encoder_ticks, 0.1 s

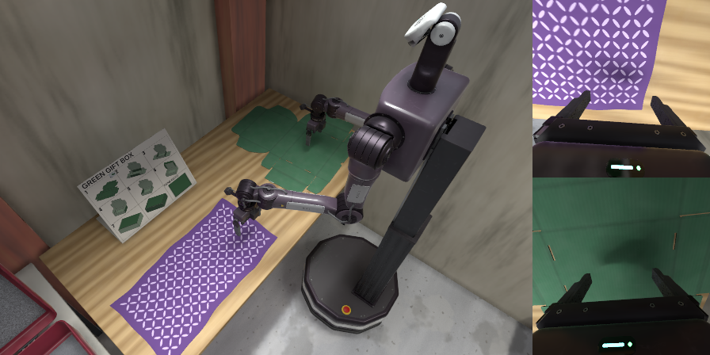R joints 7 0 1 82 -15 -89 10, 483 -215 854, 0 0 -100, 8 -100 0, 110. L joints -3 -3 31 100 -6 -96 -25, 384 402 897, 0 0 -100, 0 -100 0, 110. Torso joints 886. Base. Camera -126 940 2073, 39 -50 -77, -77 -63 1
2123,2052,2064,2982,1874,1040,2157,110,2015,2018,2405,3186,1975,953,1763,110,886,0,0,2048

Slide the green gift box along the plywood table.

2137,2075,2089,2906,1867,1105,2135,110,2015,2018,2404,3186,1975,953,1763,110,886,0,0,2048
